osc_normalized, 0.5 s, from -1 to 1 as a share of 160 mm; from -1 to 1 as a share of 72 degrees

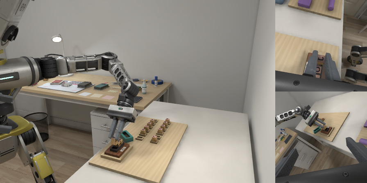R 371 -101 277, 27 87 -42, 80 -44 -40, 110. L 467 216 96, 17 -69 -71, -97 -24 0, 17. Base. Camera 991 -317 508, -58 76 -30, 80 61 -1

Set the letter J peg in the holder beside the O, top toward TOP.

[0.000, 0.000, 0.000, 0.000, 0.000, 0.000, -1.00, 0.000, 0.001, -0.141, 0.000, 0.000, 0.000, 1.00, 0.000, 0.000, 0.000]
